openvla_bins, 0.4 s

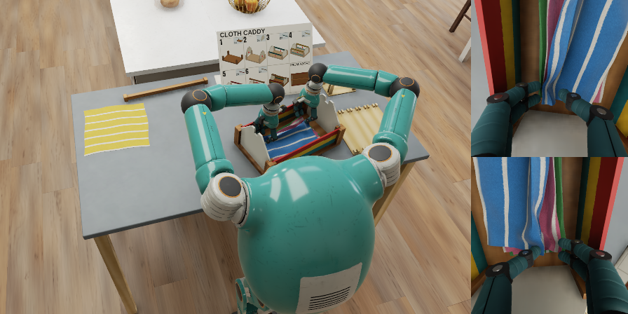R 276 -164 1655, -9 59 80, -58 -69 44, 27, tips 0 -22 146, 12 21 147, -12 21 147. L 113 -80 1584, -8 59 80, 58 69 -44, 27, tips 0 22 146, 12 -21 146, -12 -21 146. Base. Camera 2090, 5 -64 -77

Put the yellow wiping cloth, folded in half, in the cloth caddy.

126 118 122 128 130 130 54 128 128 128 128 128 128 128 128 128 124 117 124 128 130 131 54 128 128 128 128 128 128 128 128 128 128 128 128
